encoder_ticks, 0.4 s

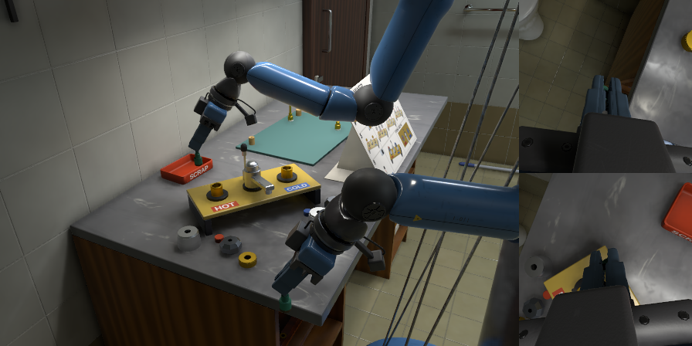R joints 5 14 100 5 -80 -9, 635 -243 181, 56 5 -83, 8 -100 0, 7. L joints 3 -22 124 11 -69 -19, 417 197 111, 55 -14 -82, -25 -97 0, 7. Torso joints 750. Base. Camera 408 758 601, 6 -89 -45, -100 -4 -5
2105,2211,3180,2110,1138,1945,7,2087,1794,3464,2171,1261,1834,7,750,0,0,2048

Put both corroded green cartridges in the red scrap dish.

2212,2314,3036,2158,1169,1856,0,2086,1794,3464,2170,1261,1834,0,750,0,0,2048
